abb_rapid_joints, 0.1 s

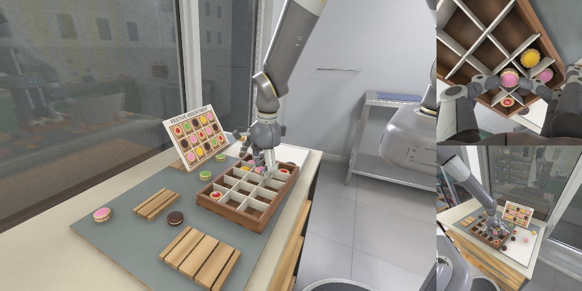R joints -62 44 -45 129 53 34 -4, 450 140 52, 5 -4 -100, 81 -58 7, 32, tips 0 -29 158, 30 114 166, 0 27 160, -30 117 164. Torso joints 880. Base. Camera 123 677 414, 64 -65 -41, -72 -69 -1
MoveAbsJ [-62.2,43.6,-44.8,128.8,52.6,34.3,-3.8], vmax, fine, tool0;
g_MoveTo 32.3;
Set_thumb [0.0,-28.8,157.6];
Set_index [30.3,113.7,165.7];
Set_middle [0.0,26.8,160.4];
Set_ring [-30.3,116.5,164.1];
Set_torso [880.1];
Set_base [0.0,0.0,0.0];

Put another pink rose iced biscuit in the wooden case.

MoveAbsJ [-62.4,43.4,-45.2,128.8,52.1,34.5,-3.5], vmax, fine, tool0;
g_MoveTo 36.3;
Set_thumb [0.0,-31.3,157.6];
Set_index [30.3,113.6,165.8];
Set_middle [0.0,29.3,160.4];
Set_ring [-30.3,118.1,163.7];
Set_base [0.2,0.0,0.0];
